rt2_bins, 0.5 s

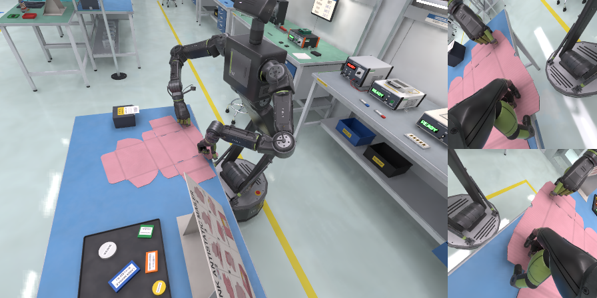R 336 -163 13, -2 -26 -97, 2 97 -26, 26, tips 19 18 107, 17 75 107, 6 43 74, -10 40 66, -22 39 60. L 349 166 13, 1 26 -97, 0 97 26, 26, tips 20 -18 107, 16 -75 108, 6 -44 74, -10 -40 66, -22 -39 60. Base. Camera 809 883 855, -44 -59 -67, -84 54 8

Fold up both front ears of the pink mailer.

0 128 144 148 101 127 128 225 128 129 127 128 128 128 128 128 128 128 128 128 128 128 128 128 112 147 156 129 129 226 127 127 126 128 128 128 128 128 128 128 128 128 128 128 128 128 128 128
